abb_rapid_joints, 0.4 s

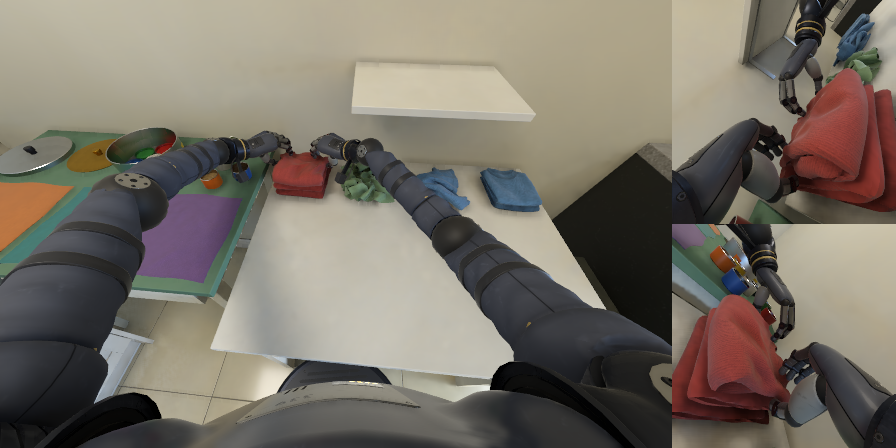R joints 56 9 -45 53 68 -31 -47, 765 0 78, 50 22 -84, 47 75 47, 38, tips 15 20 124, 21 73 125, 4 72 125, -12 72 122, -27 75 109. L joints 81 17 -122 25 23 45 61, 787 134 79, 47 -35 -81, -30 80 -52, 38, tips 15 -20 124, 21 -74 125, 4 -73 125, -13 -72 122, -28 -74 109. Torso joints 638. Base. Camera 124 -5 561, 60 -4 -80, -7 -100 0
T_ROB_R: MoveAbsJ [56.0,9.0,-45.0,52.6,68.3,-31.4,-47.4], vmax, fine, tool0;
T_ROB_R: g_MoveTo 37.8;
T_ROB_R: Set_thumb [14.9,20.1,124.0];
T_ROB_R: Set_index [20.8,73.4,125.0];
T_ROB_R: Set_middle [3.9,72.4,124.8];
T_ROB_R: Set_ring [-12.4,72.0,121.5];
T_ROB_R: Set_little [-27.4,74.6,109.4];
T_ROB_L: MoveAbsJ [80.8,16.6,-122.1,25.4,22.9,44.7,60.8], vmax, fine, tool0;
T_ROB_L: g_MoveTo 38.2;
T_ROB_L: Set_thumb [14.9,-19.9,124.2];
T_ROB_L: Set_index [20.8,-73.7,125.1];
T_ROB_L: Set_middle [3.7,-72.5,125.0];
T_ROB_L: Set_ring [-12.8,-71.9,121.9];
T_ROB_L: Set_little [-27.8,-73.8,109.0];
Set_torso [638.4];
Set_base [0.0,0.0,0.0];

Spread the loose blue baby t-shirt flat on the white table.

T_ROB_R: MoveAbsJ [55.7,10.0,-45.0,54.4,67.8,-32.0,-46.2], vmax, fine, tool0;
T_ROB_R: g_MoveTo 35.6;
T_ROB_R: Set_thumb [15.1,21.4,124.8];
T_ROB_R: Set_index [20.7,72.7,125.2];
T_ROB_R: Set_middle [3.6,72.9,124.7];
T_ROB_R: Set_ring [-12.4,72.4,121.5];
T_ROB_R: Set_little [-27.3,75.0,109.3];
T_ROB_L: MoveAbsJ [81.5,17.7,-122.1,26.9,22.7,44.5,60.8], vmax, fine, tool0;
T_ROB_L: g_MoveTo 36.0;
T_ROB_L: Set_thumb [15.0,-20.7,125.0];
T_ROB_L: Set_index [20.8,-71.8,125.2];
T_ROB_L: Set_middle [3.9,-73.2,125.2];
T_ROB_L: Set_ring [-13.0,-72.8,122.0];
T_ROB_L: Set_little [-27.7,-74.2,108.9];
Set_base [0.1,0.0,0.0];
